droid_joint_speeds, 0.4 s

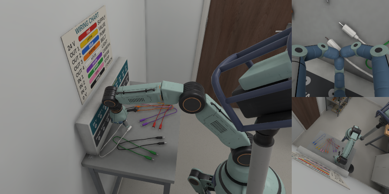R joints -16 28 63 -19 80 -73, 575 86 47, 2 -27 -96, -5 96 -27, 4, tips 0 -11 129, 9 3 132, -9 3 132. Torso joints 89. Base. Camera 131 664 829, 35 -68 -64, -89 -45 -2

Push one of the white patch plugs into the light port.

[-0.17, -0.30, 0.36, -0.40, -0.17, -0.61, 1.00, 0.000, 0.003, 0.000, -0.001, -0.003, 0.001, 0.004, -0.003, 0.001, 0.000, 0.000, 0.000, 0.000]
